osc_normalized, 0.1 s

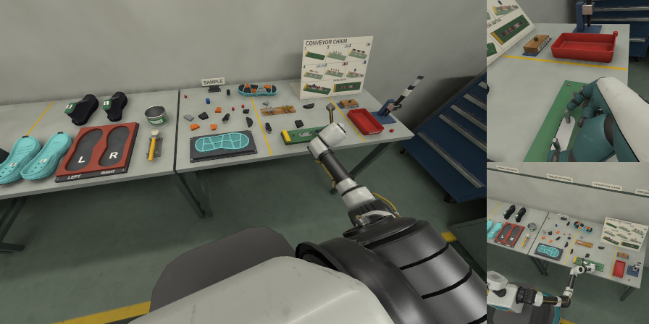R 493 -619 39, 67 -10 -73, -13 -99 1, 41, tips 15 9 125, 15 85 125, 6 43 73, -10 40 64, -22 39 57. Base. Camera 82 -31 601, 53 -21 -82, -35 -94 1

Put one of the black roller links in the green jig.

[0.007, 0.017, 0.063, 0.000, 0.000, 0.000, 0.15, 0.000, 0.000, 0.000, 0.000, 0.000, 0.000, 0.000, 0.000, 0.000, 0.000, 0.000, 0.000, 0.001, 0.000, 0.006, 0.000, 0.000, 0.000]
